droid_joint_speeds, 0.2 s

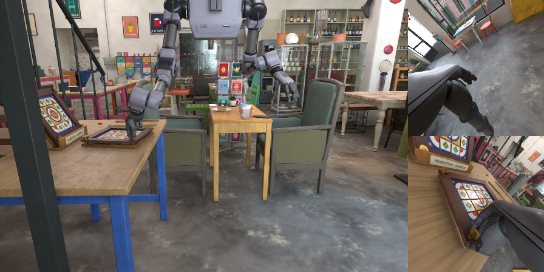R joints 23 6 47 -14 -102 148, 403 -409 833, 1 -1 -100, -88 -48 0, 20, tips 14 27 124, 22 62 126, 5 61 125, -12 42 56, -28 40 51. L joints -33 -1 133 -19 -67 32, 280 320 983, 0 0 -100, -86 -50 0, 96, tips 15 12 123, 26 -105 124, 5 -106 125, -16 -106 122, -40 -102 103. Torso joints 619. Base. Camera 1579 -94 1162, -96 2 -27, 2 100 -1

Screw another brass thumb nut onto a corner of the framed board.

[0.39, 0.14, -0.57, 0.67, -0.07, 0.95, 0.95, 0.000, 0.000, 0.000, 0.000, 0.000, 0.000, 0.000, 0.000, 0.000, 0.000, 0.000, 0.000, -0.001, 0.006, -0.001, 0.00, 0.00, 0.00, 0.00, 0.00, 0.00, 0.00, 0.000, 0.000, 0.000, 0.000, 0.000, 0.000, 0.000, 0.000, 0.000, 0.000, 0.000, 0.000, 0.000, 0.000, 0.000, 0.000, 0.000, 0.000, 0.00]
